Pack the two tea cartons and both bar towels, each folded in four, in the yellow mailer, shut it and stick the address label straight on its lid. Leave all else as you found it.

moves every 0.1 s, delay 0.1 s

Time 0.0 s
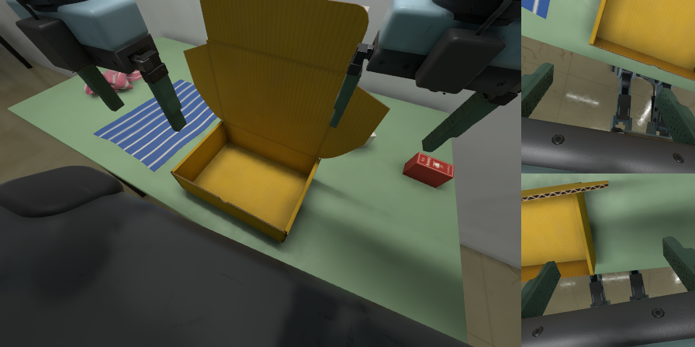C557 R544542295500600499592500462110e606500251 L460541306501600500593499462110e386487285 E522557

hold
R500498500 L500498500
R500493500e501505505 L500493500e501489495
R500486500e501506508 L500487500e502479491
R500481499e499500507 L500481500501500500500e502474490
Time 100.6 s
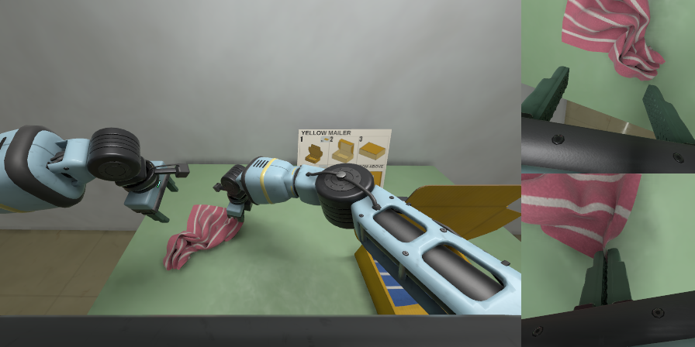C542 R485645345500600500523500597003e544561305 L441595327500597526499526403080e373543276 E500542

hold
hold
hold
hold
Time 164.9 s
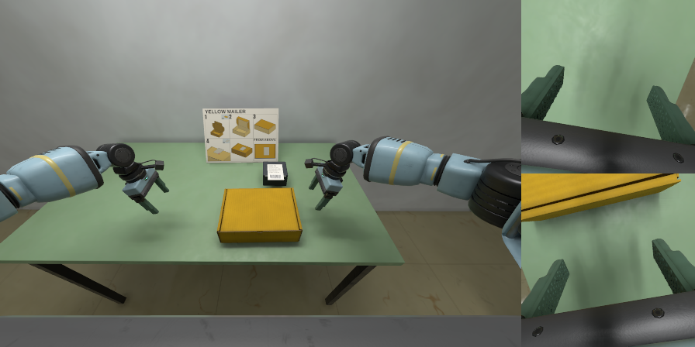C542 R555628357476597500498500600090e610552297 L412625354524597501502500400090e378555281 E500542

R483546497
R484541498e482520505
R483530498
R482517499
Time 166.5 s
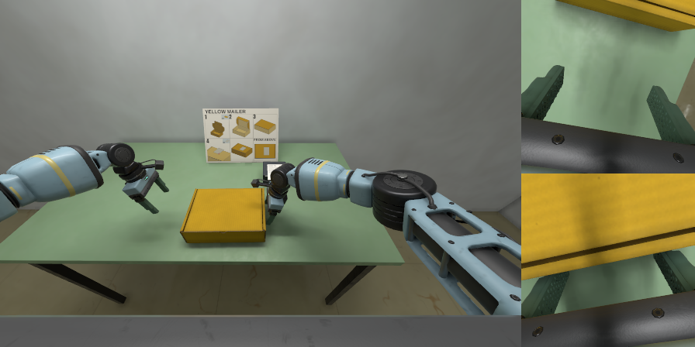C542 R509650356476597500499500600090e574566306 L412625354524597501502500400090e378555281 E500542

R503496501502501500500
R524491503504501500497 L500500500
R531487508511501497500
R525485511519502495497
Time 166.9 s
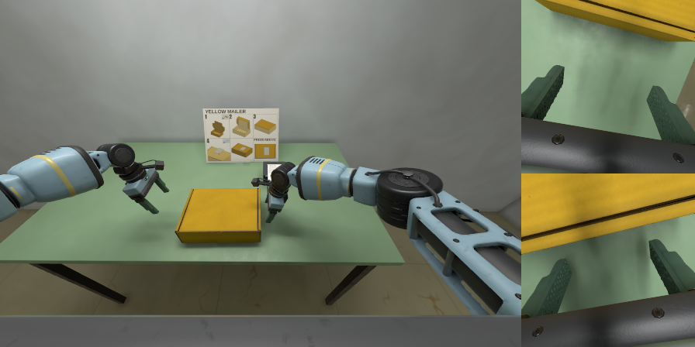C542 R513647357478597505500495600084e576564306 L412625354524597501502500400090e378555281 E500542

R519484512522502494500e521472501
R518485514523502494497
R515487516523503495500
R511490517523503495497
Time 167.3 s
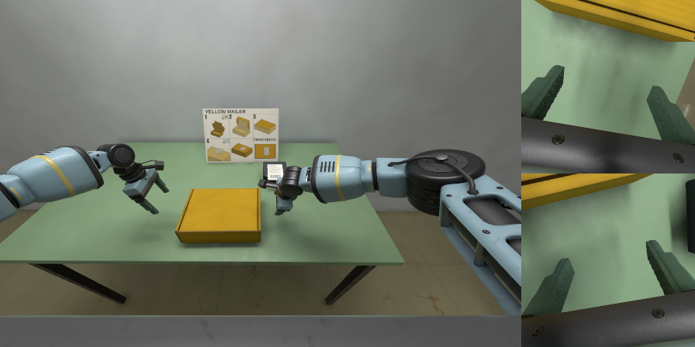C542 R521641362487592538501462592078e586554306 L412625354524597501502500400090e378555281 E500542

R506492519524503496500
R502495521524503497497
R499497522525503497500
R497497523525503497497
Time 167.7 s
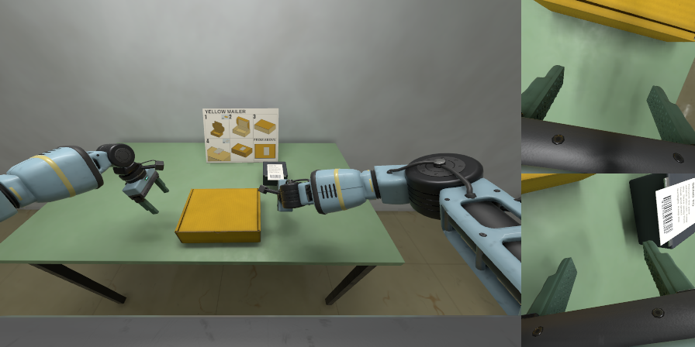C542 R523638371494573568502432574072e587556306 L412625354524597501502500400090e378555281 E500542

R496497522525503498500e485523498
R497497521525503498497e482524498
R497498520525502498500e479526496
R497498518523502498497e478526495
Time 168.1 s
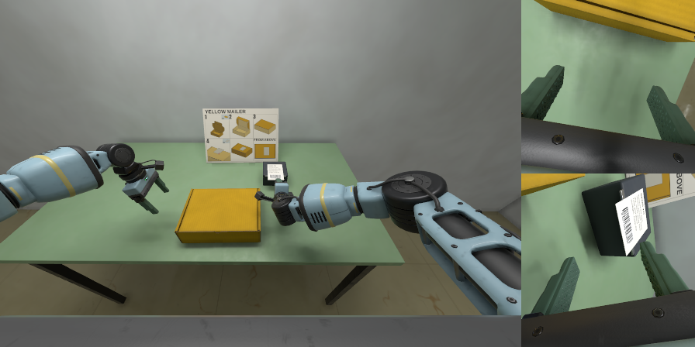C542 R522637380499544590502410544066e581566305 L412625354524597501502500400090e378555281 E500542

R498497512514502498500
R499500503505501499497
hold
R501501499500500500497
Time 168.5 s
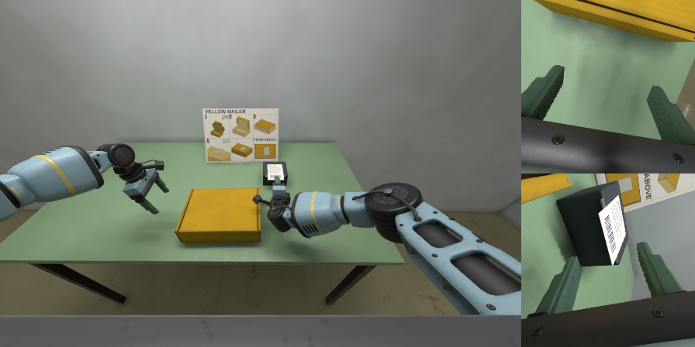C542 R521636385502527596501404527060e574573304 L412625354524597501502500400090e378555281 E500542

R501501500
R500500500500500500497
hold
R500500500500500500497
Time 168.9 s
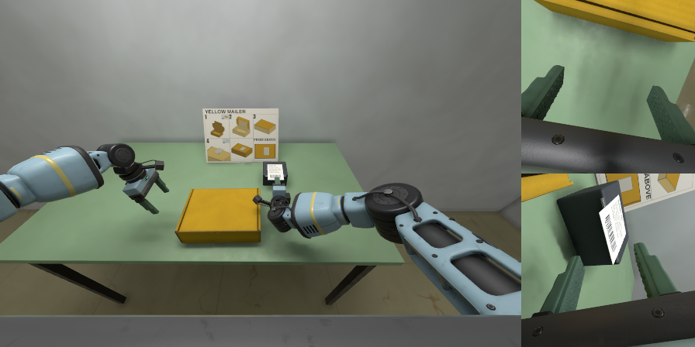C542 R521636384502527596501404527054e575573304 L412625354524597501502500400090e378555281 E500542

hold
R500500500499500500497
hold
R500500500500500500497
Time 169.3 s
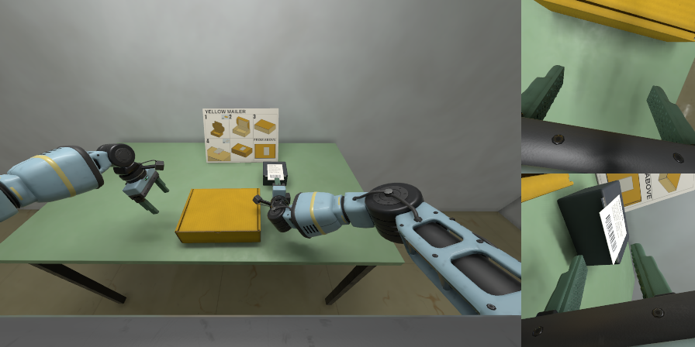C542 R521636384502528596501404528048e575573304 L412625354524597501502500400090e378555281 E500542

hold
R500500500500500500497
hold
R500500500500500500497
